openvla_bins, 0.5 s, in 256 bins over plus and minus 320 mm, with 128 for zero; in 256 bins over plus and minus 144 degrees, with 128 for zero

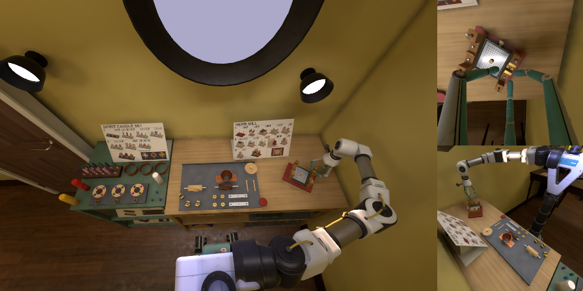R 633 167 1123, 0 55 84, 86 43 -28, 32, tips 0 -36 200, 14 8 199, -14 8 200. Base. Camera 1182, -1 -54 -84

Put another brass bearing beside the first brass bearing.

77 139 123 128 127 126 47 128 128 128 128 128 128 128 128 128 128 128 128
